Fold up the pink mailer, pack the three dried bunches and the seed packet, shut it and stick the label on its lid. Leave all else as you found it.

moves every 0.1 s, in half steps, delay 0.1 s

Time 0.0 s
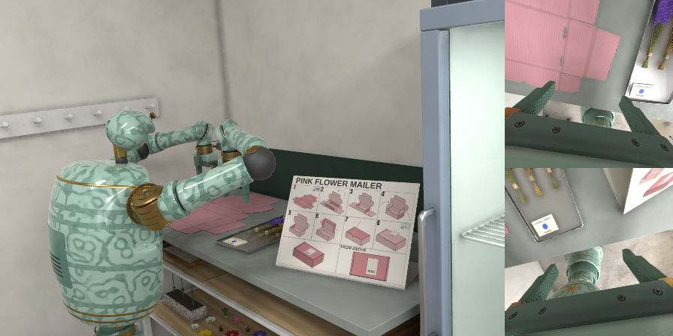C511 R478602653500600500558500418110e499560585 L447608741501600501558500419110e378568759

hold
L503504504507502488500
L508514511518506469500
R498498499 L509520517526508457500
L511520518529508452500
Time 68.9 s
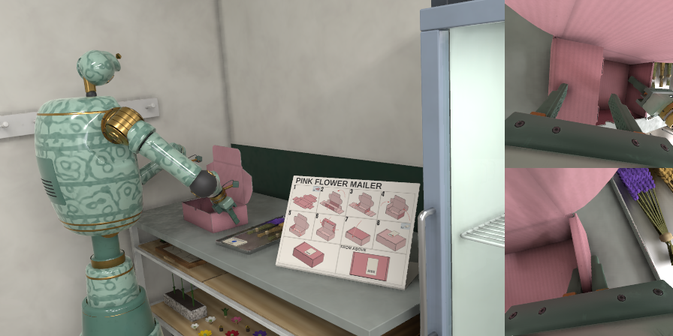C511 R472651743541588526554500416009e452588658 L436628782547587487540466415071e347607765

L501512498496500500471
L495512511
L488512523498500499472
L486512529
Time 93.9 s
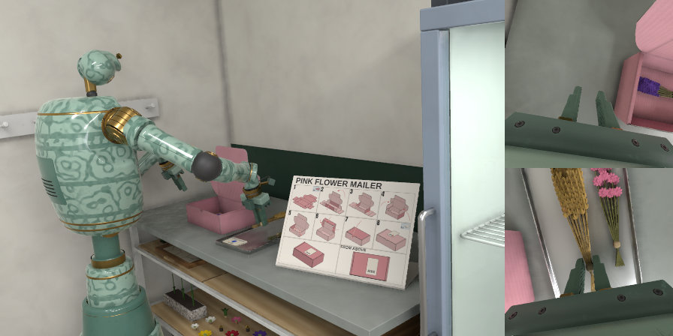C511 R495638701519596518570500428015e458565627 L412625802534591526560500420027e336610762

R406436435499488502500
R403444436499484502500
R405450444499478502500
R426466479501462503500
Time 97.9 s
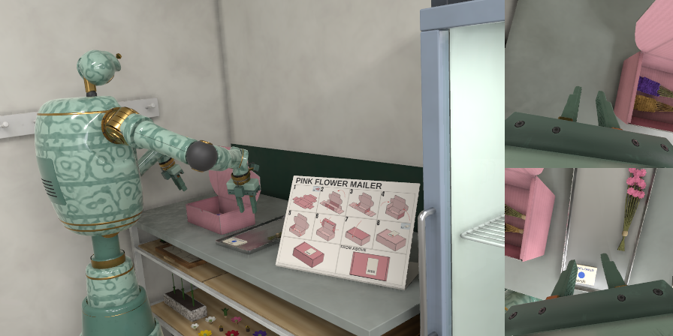C511 R490628696514597522585500447044e457556619 L412625802534591526560500420027e336611761

R551516431500556500500
R531510458500534500500
R509504487
R500500500498502499500
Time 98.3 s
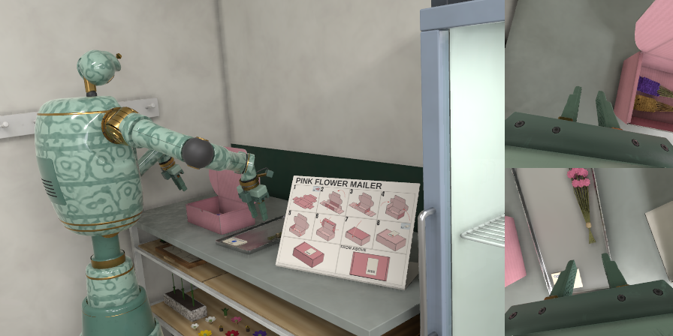C511 R497630686519597518567501426044e455554616 L412625802534591526560500420027e336611761

hold
hold
R534520522500498500496
R566542542
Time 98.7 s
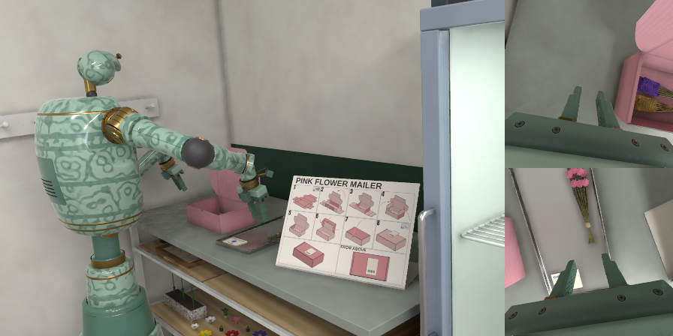C511 R498631687519597517567500426044e455554616 L412624802534590526560500420027e336611762

R569562549500498500496
R557574541
R535574527
R518564516
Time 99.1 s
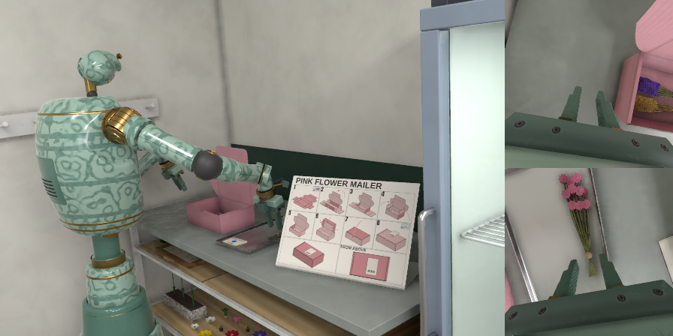C511 R512647696518597517568500427036e459569634 L412625802534591526560500420027e336611761

R509542508
R505520503
R502506501501500498497
hold
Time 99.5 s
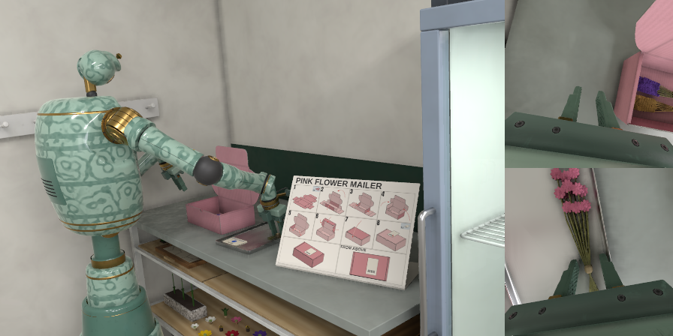C511 R514653697519597518568500427035e458573638 L412625802534590526560500420027e336611761

hold
R497504501500500500496
hold
R497504501500500500496
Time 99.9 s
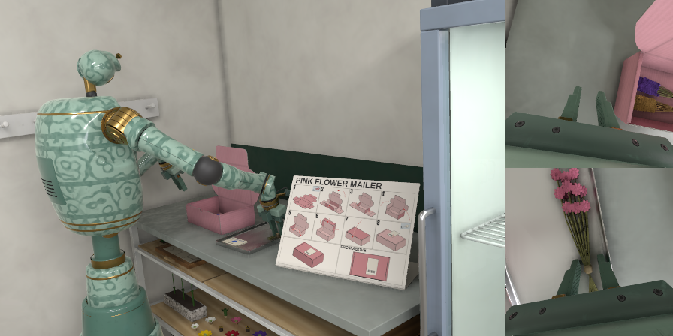C511 R514653697520596517568500427030e458573638 L412625802534591526560500420027e336611761

hold
R497504501501500503496
hold
R496504502502500501496
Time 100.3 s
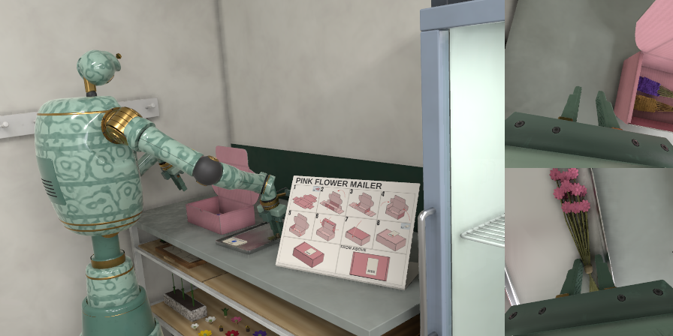C511 R514653697519597517568500426022e459573638 L412625802534591526560500420027e336611761

hold
R497504501500500500496
hold
R497504501499500502496
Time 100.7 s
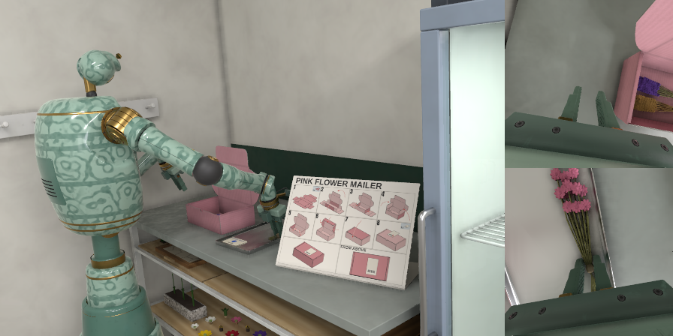C511 R514653697520596517568499426017e458573638 L412625802534591526560500420027e336611761

hold
R499504502502500501496
hold
hold
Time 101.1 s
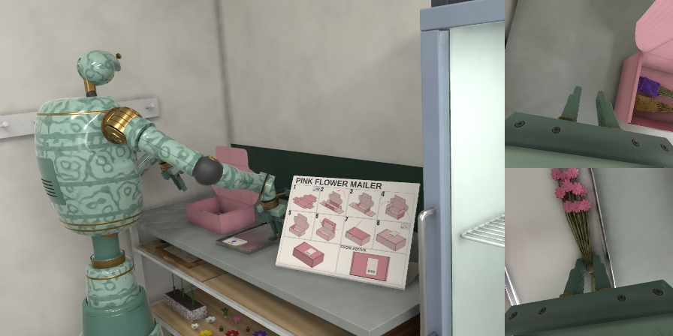C511 R514653697519597518568500426016e458573638 L412625802534590526560500420027e336611761

R492474495500498500500
R484444488500494500500
R476428470500476500500
R466428457502456501500
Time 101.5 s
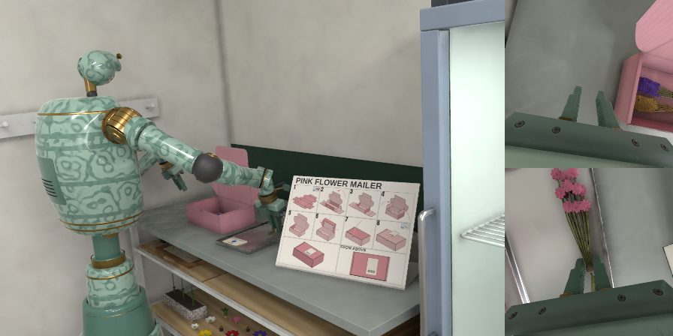C511 R512645696519596518571500429016e459570634 L412625802534591526560500420027e336611762

R465442454501444503500
R469458459499440502500
R472468463500438500500
R471470467502438501500
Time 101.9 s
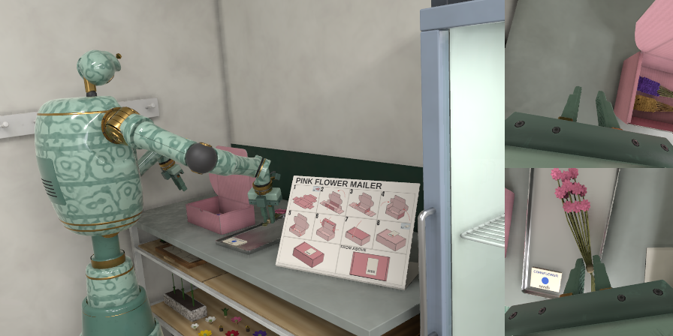C511 R505634686510597524593500464016e457559621 L412625802534591526560500420027e336611761

R468468475502440501500
R464468489500442500500
R447470528500448500500
R429472566500458500500
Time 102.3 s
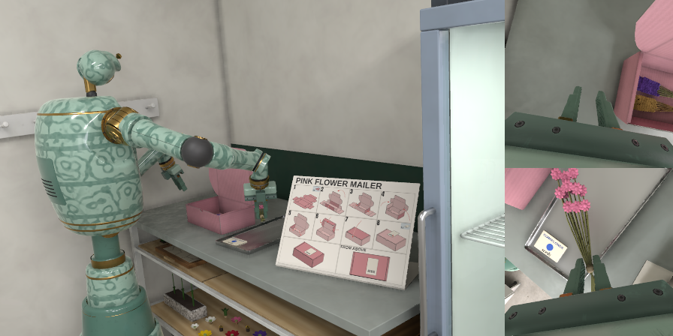C511 R495627685497597526599500513016e455553615 L412624802534591526560500420027e336611762

R422480588500466500500
R423486593500472500500
R431494596500476500500
R437500602500478500500
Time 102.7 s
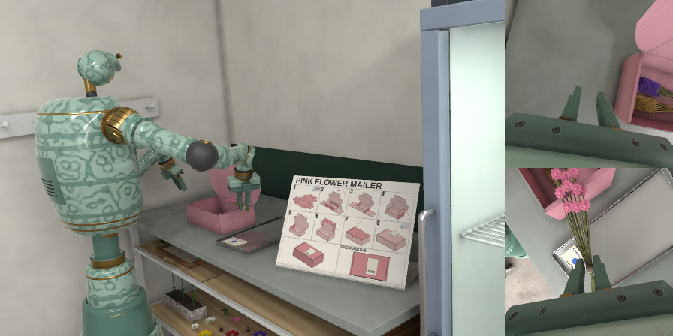C511 R479624705491597524594500535016e459560625 L412625802534591526560500420027e336611761

R443504608502482501500
R446508610502484501500
R449512610500484500500
R453516607501484498500
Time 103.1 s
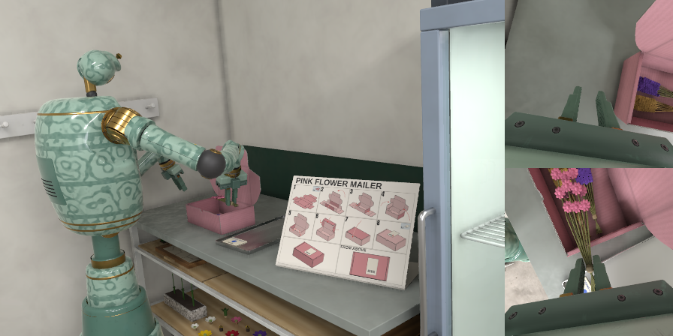C511 R467626729487597522588501547016e462570646 L412625802534591526560500420027e336611761

R463530595501486498500
R474550578502488501500
R489572543502492501500
R501584510501496498500
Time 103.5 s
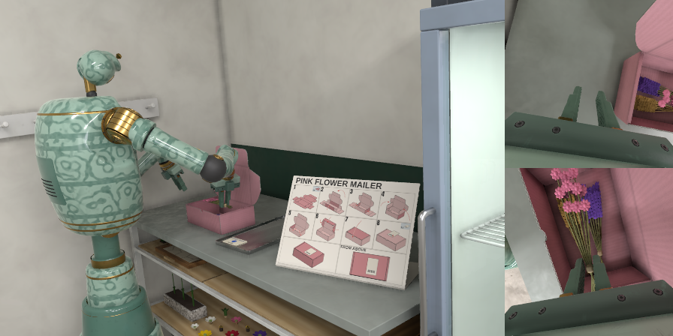C511 R461634745485597521584501555016e461576661 L412625802534591526560500420027e336611761

R503574495
R502552494
R502528497
R501510498
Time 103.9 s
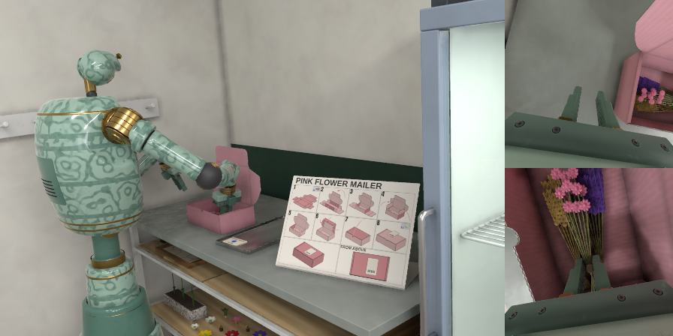C511 R461649745485597521583500556016e456583664 L412625802534591526560500420027e336611761

hold
hold
R501494498500500500510
R498484499
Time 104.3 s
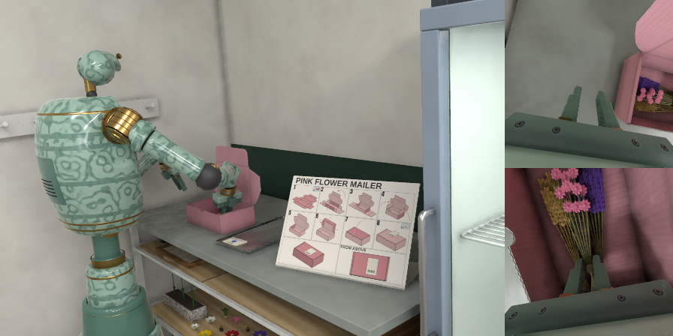C511 R462649745486597521583500556023e456583664 L412625802534591526560500420027e336611761

R498448499
R497414493500502500500
R492412471502514501500
R489426448502528501500
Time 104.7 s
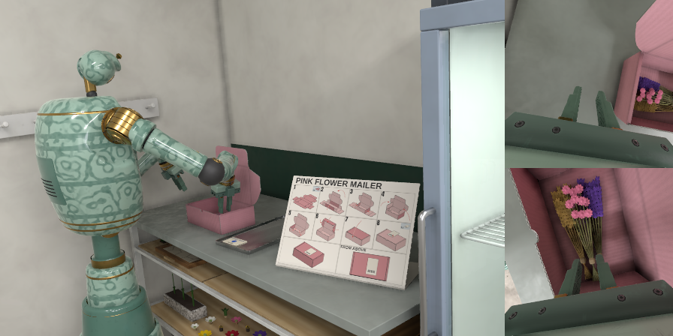C511 R461636744486597522584500554026e459579662 L412625802534591526560500420027e336611762

R493450426503542499500
R497476415504554500496
R501492413504560500500
R503496414504562500497
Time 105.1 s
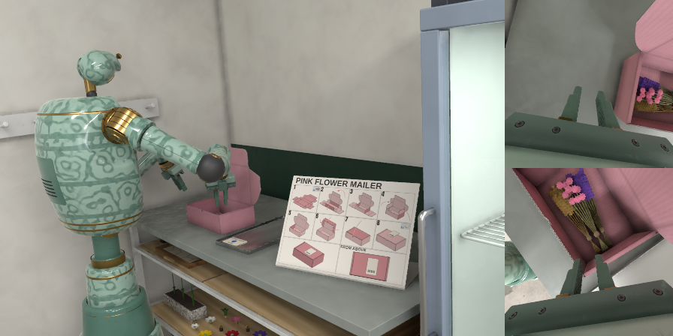C511 R460627725498596529599497516022e460570638 L412625802534591526560500420027e336611761

R502498416504562500500
R502498416504560500500
R499500416504560500500
R498502418504560500496
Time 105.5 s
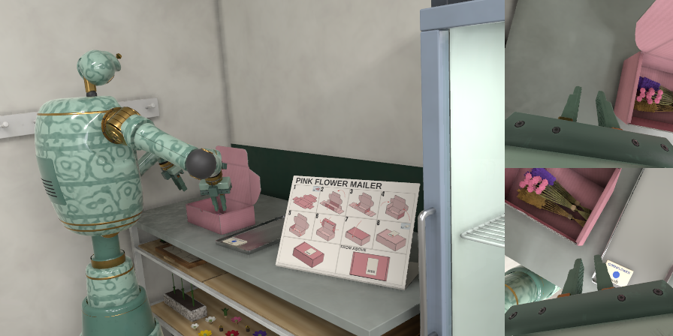C511 R460626707512594531595497470020e454562619 L412625802534591526560500420027e336611762

R498504418504562500500
R495508419504562500500
R494512420506562499500
R495512426506556499500
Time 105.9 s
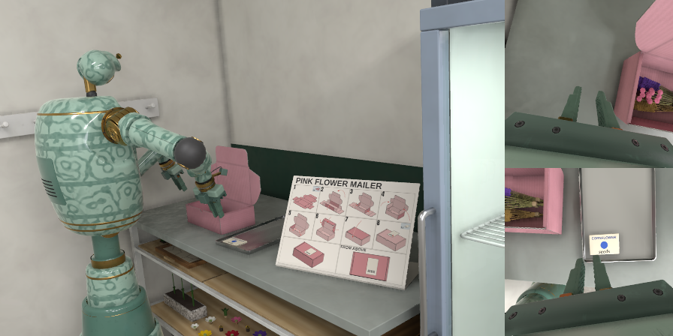C511 R460628689526593526572499430016e449550608 L412625802534591526560500420027e336611762

R496506455503536499500
R497502486
hold
hold
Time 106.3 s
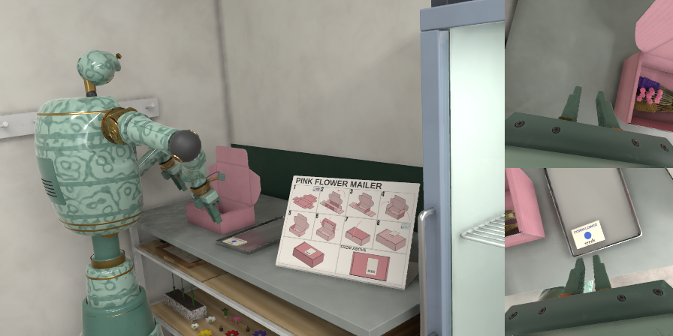C511 R459629683530593523560500420016e448547606 L412625802534591526560500420027e336611761

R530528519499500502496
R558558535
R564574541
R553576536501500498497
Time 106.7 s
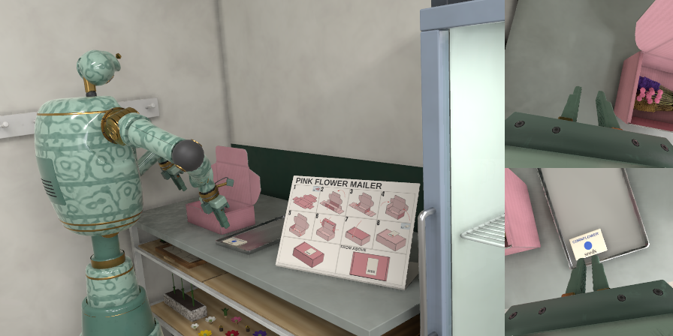C511 R469640689530593522560500420012e449559611 L412625802534591526560500420027e336611761

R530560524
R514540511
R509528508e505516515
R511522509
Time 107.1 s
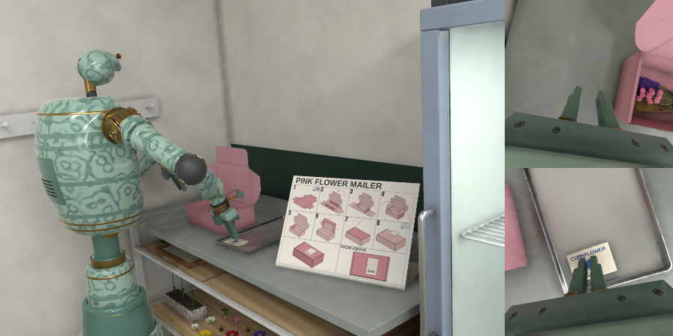C511 R474650692530593523560500420007e450567616 L412625802534591526560500420027e336611761

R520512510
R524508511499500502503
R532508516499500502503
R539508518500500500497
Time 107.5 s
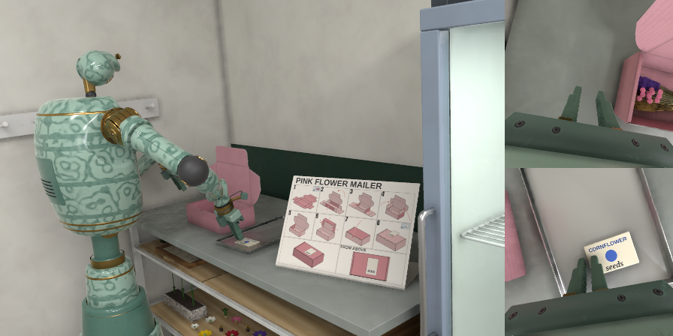C511 R478651695530593522560500420010e451568618 L411624802534590526560500420027e336611761

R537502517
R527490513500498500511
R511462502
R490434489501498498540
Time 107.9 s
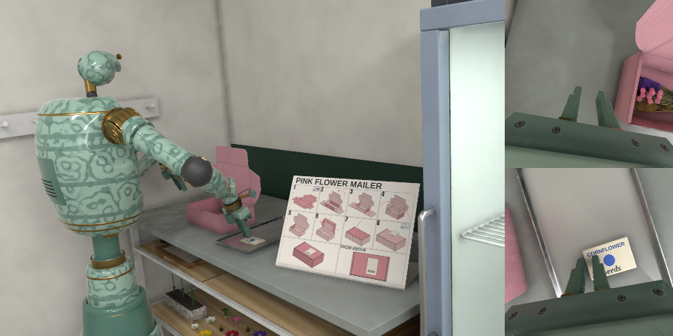C511 R485647698530593522560500420013e453568621 L412625802534591526560500420027e336611761

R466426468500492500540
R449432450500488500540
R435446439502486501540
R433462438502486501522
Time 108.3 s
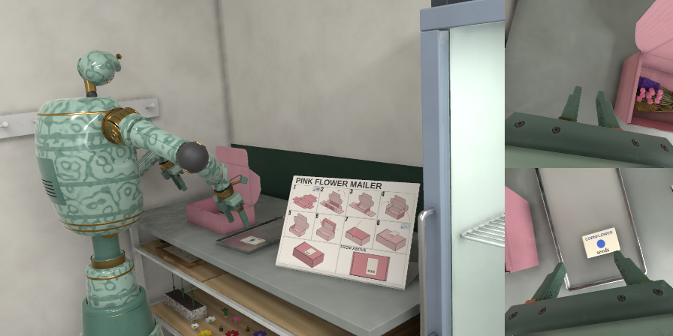C511 R474633688528592525566500425093e450552609 L412625802534591526560500420027e336611761

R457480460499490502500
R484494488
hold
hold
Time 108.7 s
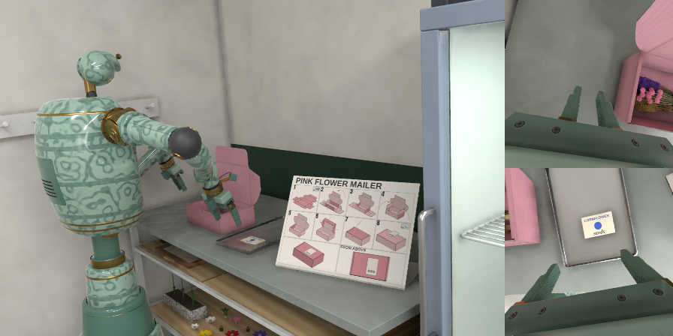C511 R469630683527593526569500428104e449545606 L412625802534591526560500420027e336611761

R537524505500500500496
R572548513
R580564520500500500496
R566572523
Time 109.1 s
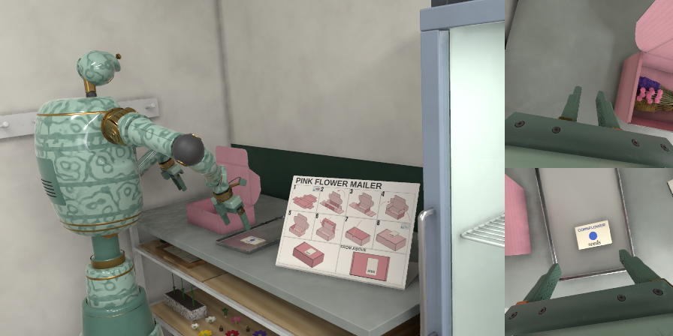C511 R479637685527593526569500428096e450550608 L412624802534590526560500420027e336611761

R544572521
R524562518
R511542512
R506520506
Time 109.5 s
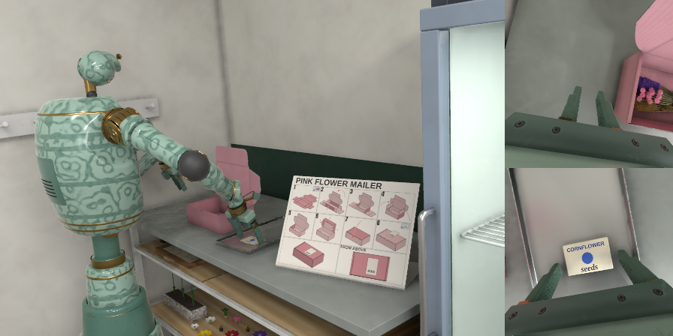C511 R488652689527593526569500428095e451565617 L412625802534591526560500420027e336611761

hold
R502508501502500501496
hold
hold
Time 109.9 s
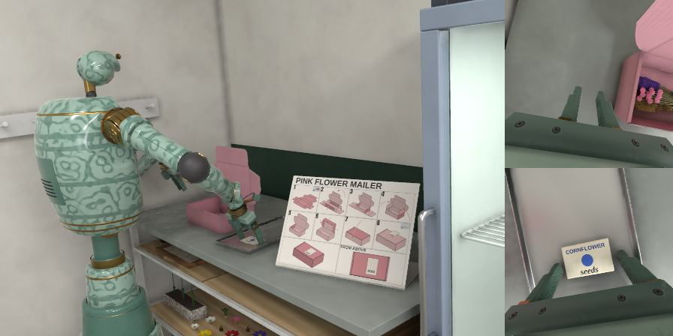C511 R488652689528593525569499427091e451565617 L412625802534590526560500420027e336611761

R498508503502498501496
hold
R498508503503500502496
hold
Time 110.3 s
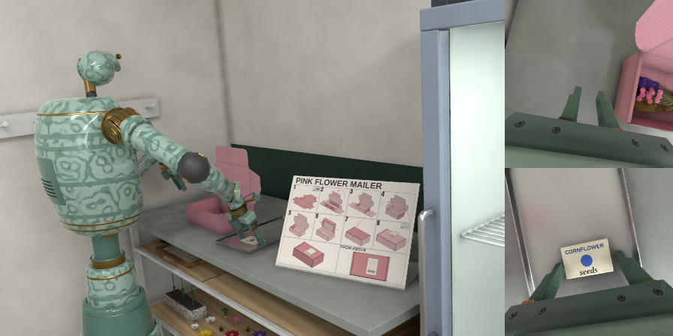C511 R488652689528593525569499428084e451566617 L412625802534590526560500420027e336611761

R498508503503498502496
hold
R498508503502500504496
hold
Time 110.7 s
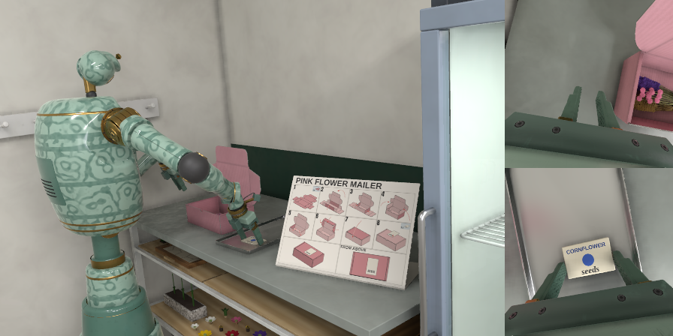C511 R488652689528593525569499428079e451565617 L412624802534590526560500420027e336611761

hold
hold
R497508505503498502496
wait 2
R490478501
R483446501
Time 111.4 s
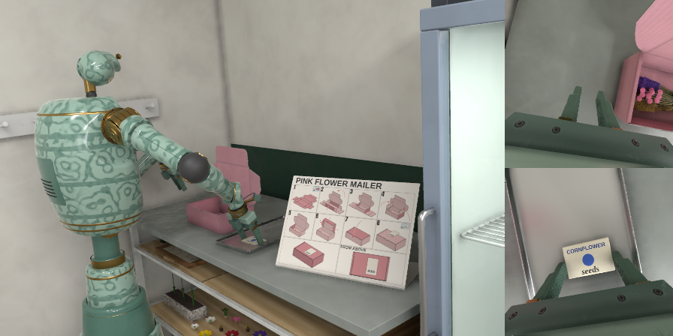C511 R488652689528593526569499428078e451565617 L412625802534590526560500420027e336611761

R472416513500500500500
R456406536497500501506
R444418561
R439438580e519524541
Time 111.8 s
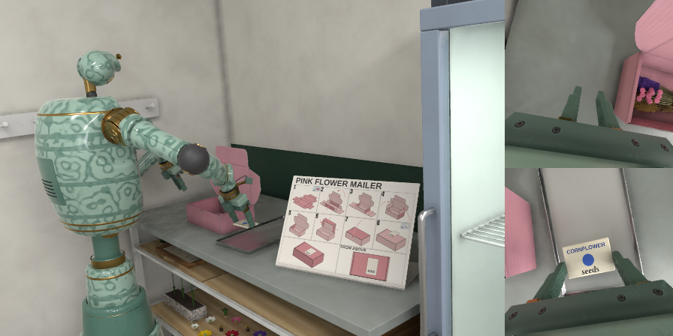C511 R481634695527593526569500428078e452558614 L412624802534590526560500420027e336611761

R438458593e522546562
R438472600
R440484604
R444490606
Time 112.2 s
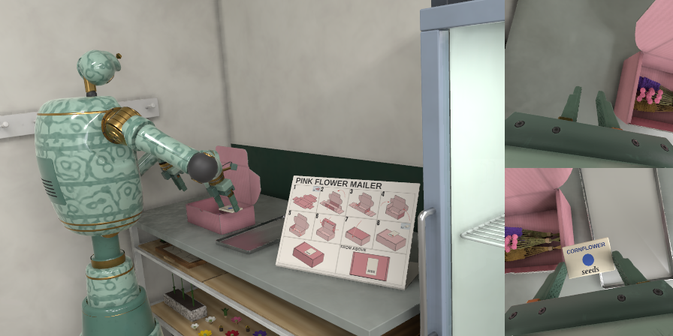C511 R465626718527593525569500428078e457572633 L412625802534591526560500420027e336611761

R445496608501498498500
R447500609
R450504611
R454508613
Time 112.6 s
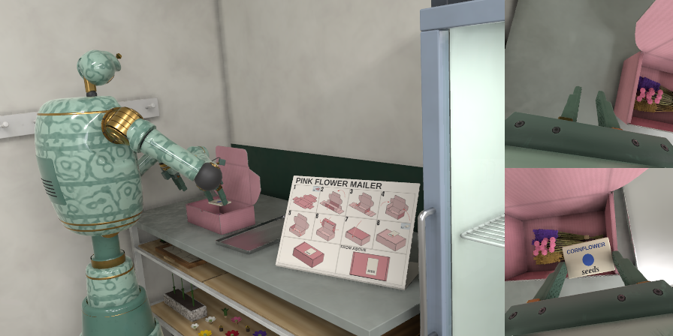C511 R454627743527593525569500428078e456582659 L412625802534591526560500420027e336610761

R457514612
R459526604
R475550572
R488574537
